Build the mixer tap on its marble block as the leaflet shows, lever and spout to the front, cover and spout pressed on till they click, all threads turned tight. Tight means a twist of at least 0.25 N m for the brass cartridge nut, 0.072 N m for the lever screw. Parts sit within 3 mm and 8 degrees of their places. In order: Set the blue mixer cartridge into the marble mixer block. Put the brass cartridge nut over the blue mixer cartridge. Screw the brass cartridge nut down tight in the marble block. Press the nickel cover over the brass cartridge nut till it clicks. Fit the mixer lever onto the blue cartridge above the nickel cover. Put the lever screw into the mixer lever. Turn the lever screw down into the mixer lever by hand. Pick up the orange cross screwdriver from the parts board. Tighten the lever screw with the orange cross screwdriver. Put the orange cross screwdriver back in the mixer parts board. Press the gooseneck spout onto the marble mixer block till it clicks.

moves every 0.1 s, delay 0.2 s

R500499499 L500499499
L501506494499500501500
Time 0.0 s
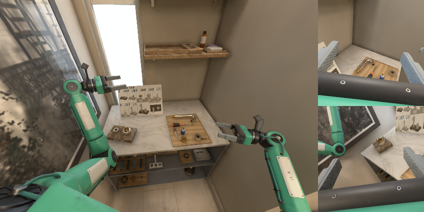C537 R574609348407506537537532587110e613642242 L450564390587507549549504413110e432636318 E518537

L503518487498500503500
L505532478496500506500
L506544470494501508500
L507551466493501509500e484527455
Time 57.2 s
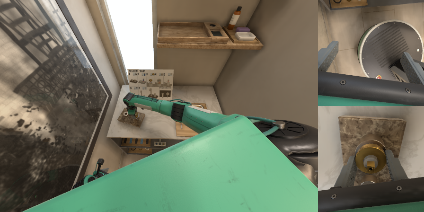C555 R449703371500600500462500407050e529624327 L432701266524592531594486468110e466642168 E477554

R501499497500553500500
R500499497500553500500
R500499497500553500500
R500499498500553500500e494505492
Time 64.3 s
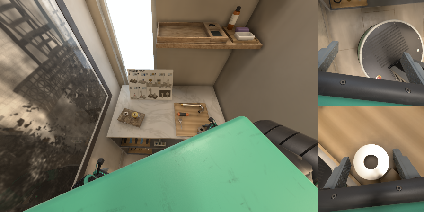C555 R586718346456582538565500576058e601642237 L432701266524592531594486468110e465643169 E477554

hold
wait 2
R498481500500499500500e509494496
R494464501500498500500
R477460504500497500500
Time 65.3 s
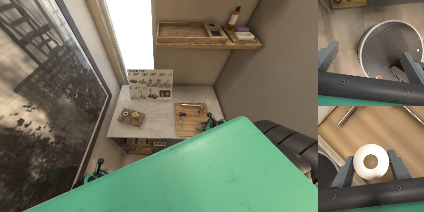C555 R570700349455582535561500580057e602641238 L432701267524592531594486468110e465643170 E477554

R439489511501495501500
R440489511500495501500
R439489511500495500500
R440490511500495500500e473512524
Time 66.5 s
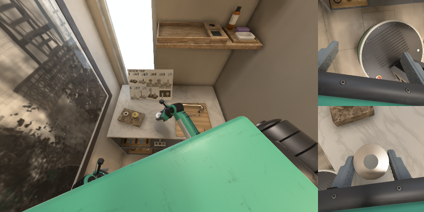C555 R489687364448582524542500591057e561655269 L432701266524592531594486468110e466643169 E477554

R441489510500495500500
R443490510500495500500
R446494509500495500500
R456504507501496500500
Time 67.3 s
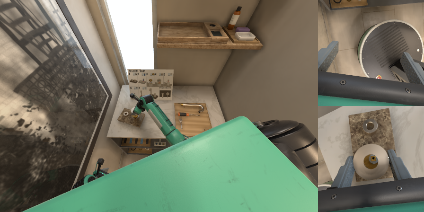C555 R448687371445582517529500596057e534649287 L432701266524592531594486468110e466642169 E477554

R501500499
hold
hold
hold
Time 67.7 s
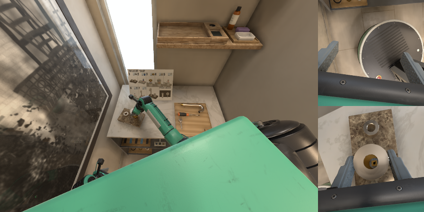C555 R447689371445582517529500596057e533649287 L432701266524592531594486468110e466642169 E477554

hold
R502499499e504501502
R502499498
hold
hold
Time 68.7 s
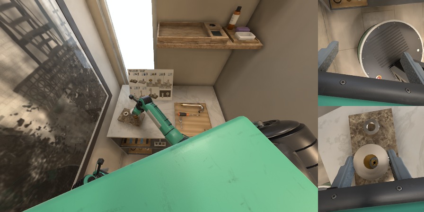C555 R448692372445582517529500596057e534649288 L432701266524592531594486468110e466643169 E477554

R500516499
R501514499
R501507499
hold
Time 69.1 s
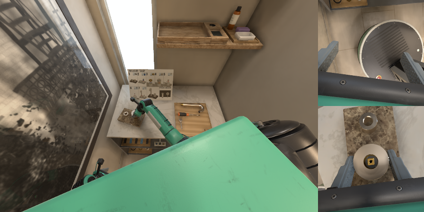C555 R448699372445582517529500596057e534649288 L432701266524592531594486468110e466643169 E477554

hold
R500503499
R500508499
R499510500
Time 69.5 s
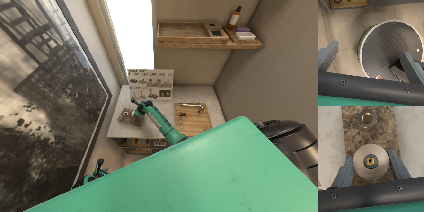C555 R448701372445582517529500596057e534649288 L432701266524592531594486468110e466643169 E477554

R499511500
R499512500
R499512500
hold
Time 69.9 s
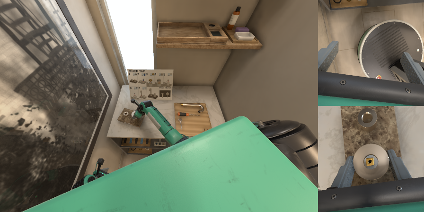C554 R447702373444581517529500596057e533649289 L432701267524592531594486468110e465643170 E477554

hold
R500503500
R501496499
R501495499
hold
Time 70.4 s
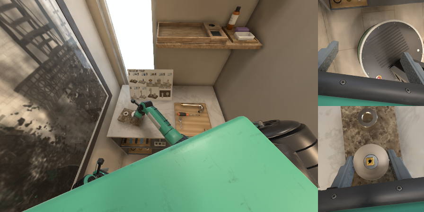C555 R448702372445582517529500596057e534649287 L432701266524592531594486468110e466643169 E477554

hold
hold
R501495499500500500517
hold
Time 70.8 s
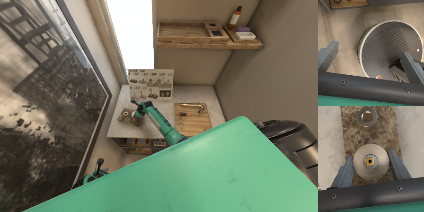C555 R448702372445582517529500596057e533649287 L432701266524592531594486468110e466642169 E477554

hold
hold
hold
R501500500
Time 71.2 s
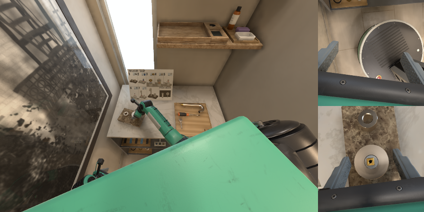C555 R448700372445582517529500596074e533649288 L432701266524592531594486468110e466643169 E477554

hold
hold
R504482497500497499500e508500504
R510468496500491498473
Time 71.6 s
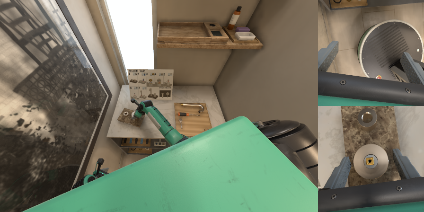C555 R448700372445582516529500596074e534649288 L432701266524592531594486468110e466643169 E477554

R521470494500476495500
R531479492499461491500
R537490493500454489500
R539499495502451489500
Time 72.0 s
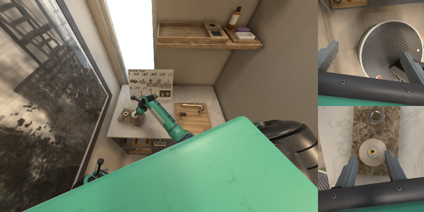C555 R456689369450586499495499600047e542648297 L432701266524592531594486468110e466643169 E477554

R539504495504451490500
R539504496505451491500
R540503497507450492500
R540503498508450494500
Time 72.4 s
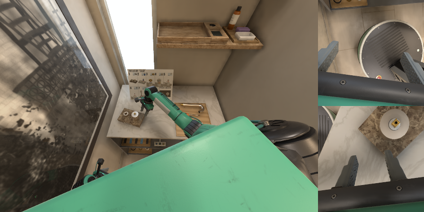C555 R473690367474594476429499570047e551641313 L432701266524592531594486468110e466642169 E477554

R539504499508451496500e527486519
R538504500507451498500
R537503500506450499500
R535503500504450500500
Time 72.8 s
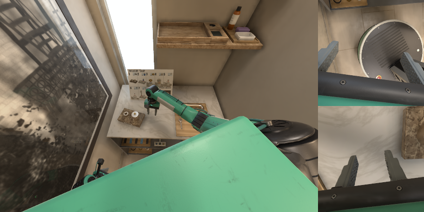C555 R492693367501598480400500491047e563635321 L432701266524592531594486468110e466642169 E477554

R534503500502451501500
R534503500500451500500
R534502500499451499500
R534502500498450497500
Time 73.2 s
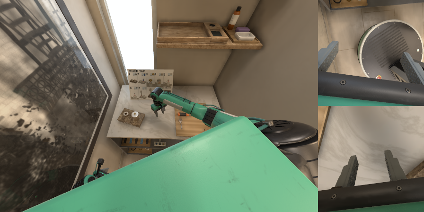C555 R505694368512599488428500431047e577629325 L432701266524592531594486468110e466642169 E477554

R533503499498451495500
R533503500498451494500
R533502501499451493500
R532502502501451492500
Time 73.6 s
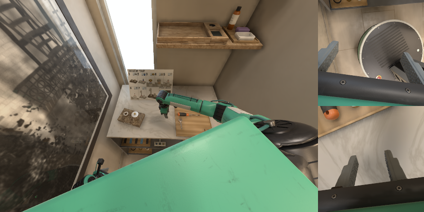C555 R522696368525597502506501400047e589622328 L432701266524592531594486468110e466642169 E477554

R531503502503451493500e530478503
R530504502504451494500e533476500
R532510502505451494500
R534517501506453495500
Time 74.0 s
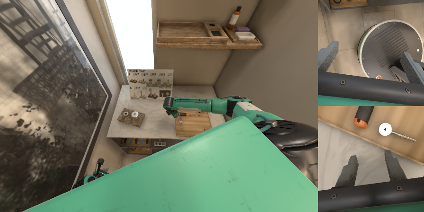C555 R536698370524593528574501432047e602612329 L432701266524592531594486468110e466643169 E477554

R529521500505465497500
R522521499503477499500
R512513499501488500500
R503503499
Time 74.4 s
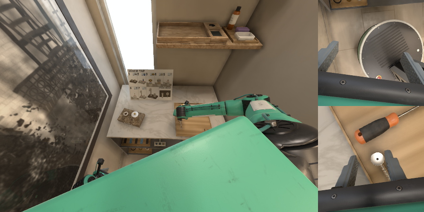C555 R547708370511590542597500474047e614606324 L432701266524592531594486468110e465643169 E477554

hold
hold
R500499499
hold
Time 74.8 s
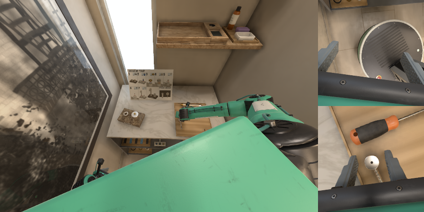C555 R548708370510590542597500475047e615605324 L432701266524592531594486468110e465643169 E477554

hold
R499499500
hold
R499499499
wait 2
R497511496
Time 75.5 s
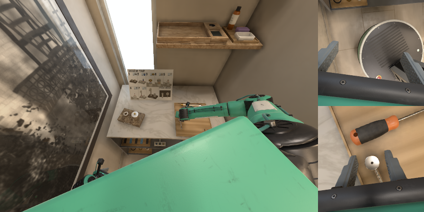C555 R548708371511590542597500475047e615606324 L432701266524592531594486468110e466643169 E477554

R496523494501499500500
R497525495
R498520498
R499511499
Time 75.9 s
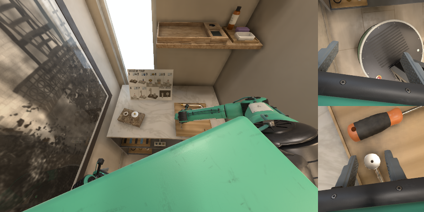C555 R546717369510590543597501475047e611610323 L432701266524592531594486468110e466643169 E477554

R500503498500500500472
hold
hold
hold
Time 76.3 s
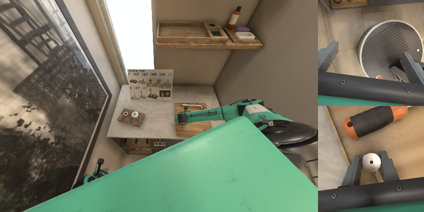C555 R546719369510590543597501475031e610612323 L432701266524592531594486468110e466643169 E477554

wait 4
R499498499
hold
hold
hold
R498481499
R494464499500501499500
R479459500500503499500
R462462502500505500500
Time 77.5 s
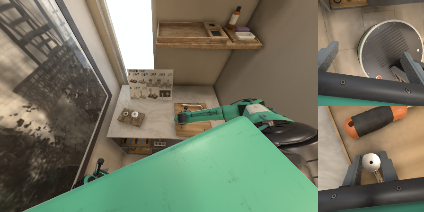C555 R546714369510590543597501475031e612609323 L432701266524592531594486468110e466643169 E477554

R449472502500506500500
R442481502500506500500e458515518
R440485502500506500500
R439485502500506500500
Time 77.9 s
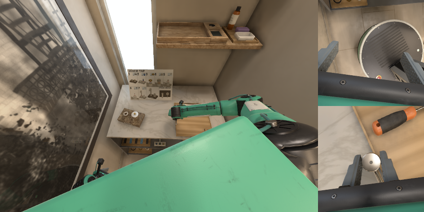C555 R528700370514590541595500468031e600612330 L432701266524592531594486468110e465643169 E477554

R441485501500506500500
R441485501501505500500
R441485502501505500500
R440485502500506500500
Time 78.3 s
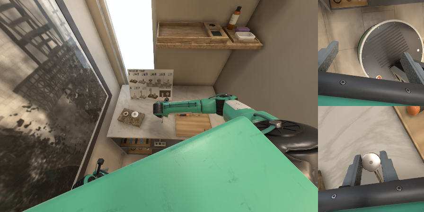C555 R498693371518590540591500459031e577619335 L432701266524592531594486468110e466642169 E477554

R441485502500506500500
R440485501501506500500
R441486501501505500500
R445490501501505501500
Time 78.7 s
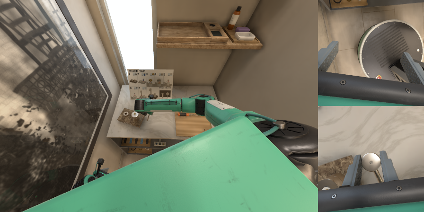C555 R475687372521590538587500451031e550620336 L432701266524592531594486468110e466642169 E477554

R457501501501505501500
R469512500500503501500
R484514500500501501500
R496510500
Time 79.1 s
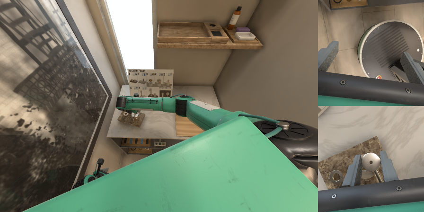C555 R452687372524590536583500444031e528619332 L432701266524592531594486468110e467642169 E477554

R501505500
hold
hold
hold
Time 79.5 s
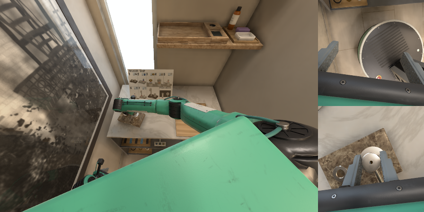C555 R450690372524590536583501444031e526619331 L432701266524592531594486468110e466642169 E477554

hold
hold
R502500499
hold
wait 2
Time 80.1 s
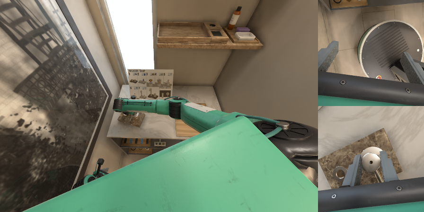C555 R451691372524590536583501444031e526619331 L432701266524592531594486468110e466642169 E477554

R500504499500501500500
R500509499500502500500
R500511498
R500510498
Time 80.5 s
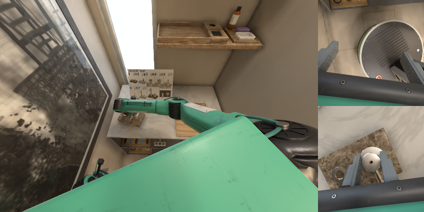C555 R450693372525590536582500443031e525620330 L432701266524592531594486468110e466642169 E477554

R501510499
R500503500500500500500
hold
hold
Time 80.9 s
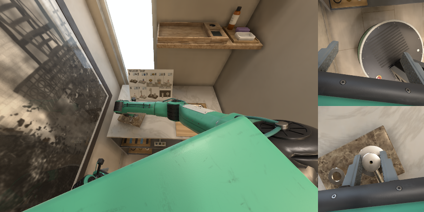C555 R450696372525590536582500443031e523621329 L432701266524592531594486468110e466643169 E477554

R501500499500500500516
hold
hold
hold
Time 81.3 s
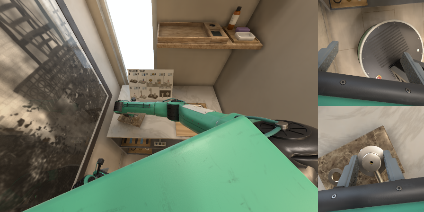C555 R451696372525590536582500443047e523621329 L432701266524592531594486468110e466642169 E477554

R501498499
hold
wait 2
R500482497500506501500
R504466493499515501474
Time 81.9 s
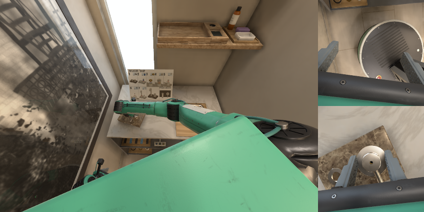C555 R451696372525590536582500443047e523621329 L432701266524592531594486468110e466642169 E477554

R525468488498529502500e517499508
R547480485497542504500
R559492485497548505500
R563501484498549504500
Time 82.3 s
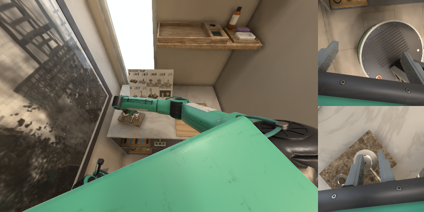C555 R464684367534593517543501410021e532622331 L432701266524592531594486468110e467642169 E477554

R563505484499549504500
R563505484500550504500
R561504485501549504500
R561505487502549504500e561511480
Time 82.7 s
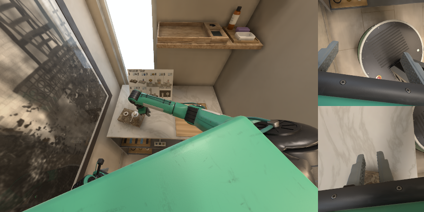C555 R491685360529595491470501405021e555632324 L432701266524592531594486468110e466642169 E477554

R561505487502549503500e568499485
R560504488503549503500e565500476
R559504488504549503500
R559504488504549502500
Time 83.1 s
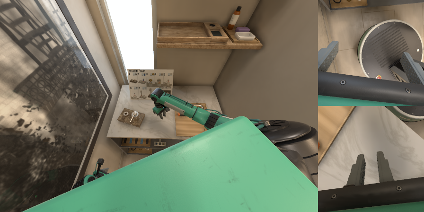C555 R517688356512597480413500451021e583635314 L432701266524592531594486468110e466642169 E477554

R559504489504549501500
R558504491504548500500
R559504491505548498500
R559504491505548497500
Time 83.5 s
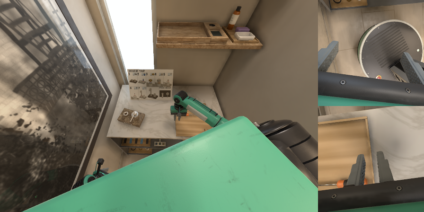C555 R541689352496598482401499516021e605636293 L432701266524592531594486468110e466643169 E477554

R560504491504549497500
R560504491503548497500e513499449
R561504491503548496500e505502451
R560505491502548495500
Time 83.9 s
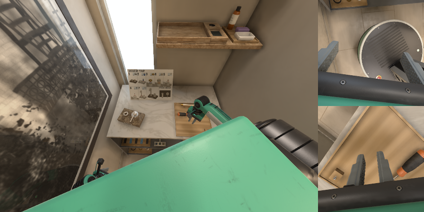C555 R567692349490599493439499579021e616634270 L432701266524592531594486468110e465643169 E477554

R556512491501550494500
R550519492500549494500
R538523493500543494500
R526523495499536495500
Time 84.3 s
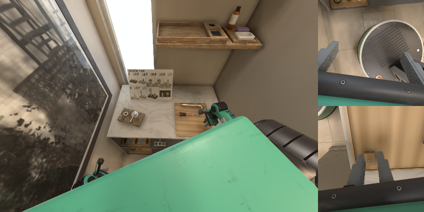C555 R593697346495600500510500599021e612638254 L431701266524592531594486468110e465643169 E477554

R511514497499520497500
R501504499
R498500500
hold
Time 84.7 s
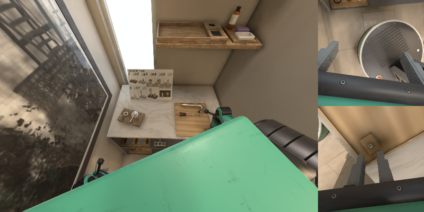C555 R601703344500600500543500590021e606642251 L432701266524592531594486468110e465643169 E477554

hold
hold
R498499500
R497499501
hold
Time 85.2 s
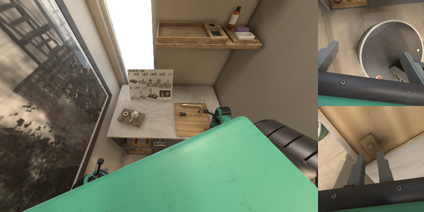C555 R600703345500600500543500590021e606642252 L432701266524592531594486468110e465643169 E477554

hold
hold
R499512498e499500500
R499524498501501500500e496502500
R500525498
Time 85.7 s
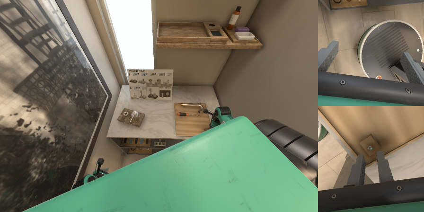C555 R600706345500600500543500590021e605642252 L432701266524592531594486468110e465643169 E477554

R499520499
R499511499
R500503499500500500479
hold
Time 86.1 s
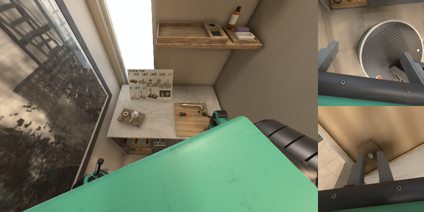C555 R600715345500600501544500590021e603643253 L432701266524592531594486468110e465643169 E477554

hold
hold
hold
hold
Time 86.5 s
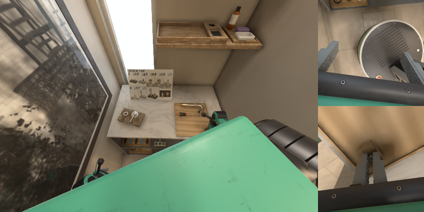C555 R600715344500600501544500590008e603643253 L432701266524592531594486468110e465643169 E477554

hold
hold
R500499499
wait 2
R498481499500496500500
R494464500500490500500
R478461503500477500500
R460467507500464500500e521488517
R447478509499456500500e519489527
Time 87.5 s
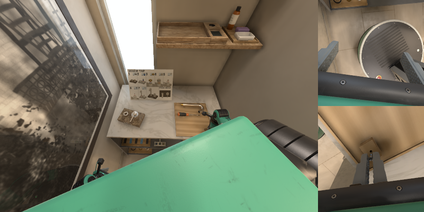C555 R596703345500600501526499597008e608641253 L431701266524592531594486468110e465643170 E477554

R441487510499452500500
R439491511500452501500
R438491511500451501500
R439491510499451501500
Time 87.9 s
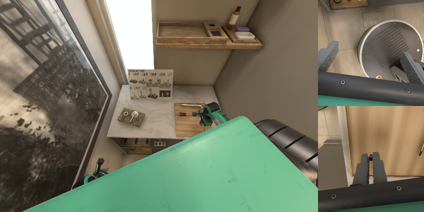C555 R575696349501600501465500594008e613637267 L432701266524592531594486468110e465643169 E477554

R440492510499450501500
R443492510500449501500
R446492509500450500500
R449492508500450500500
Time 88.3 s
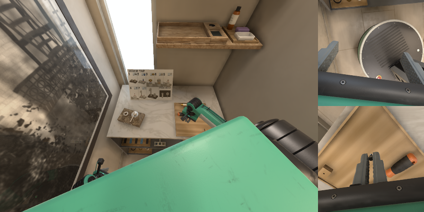C555 R545693354500600500406500534008e609636286 L432701266524592531594486468110e466643169 E477554

R451492508500449501500
R454493508500449501500
R457493507500449501500
R460493506500450500500
